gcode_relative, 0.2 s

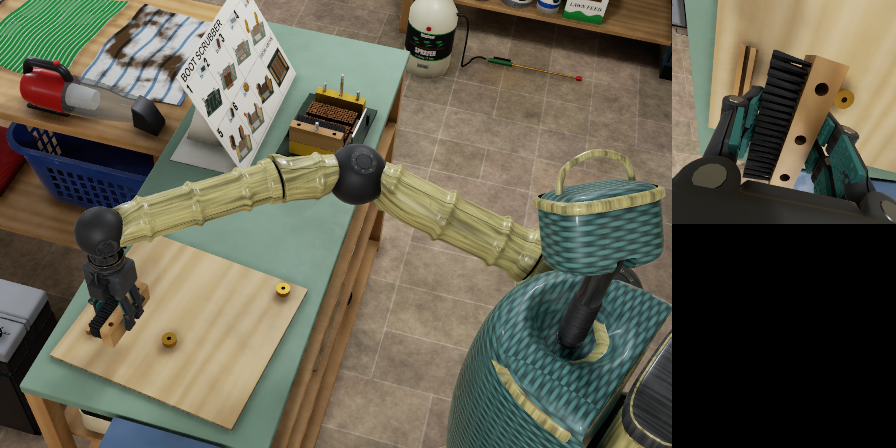R 765 383 105, 1 0 -100, -95 -30 -1, 51. Camera -99 867 1417, 40 -53 -75, -76 -65 5

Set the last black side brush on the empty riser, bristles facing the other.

G91 G1 X4.0 Y-22.5 Z2.4 A0.0 B0.1 C2.5 S41.7
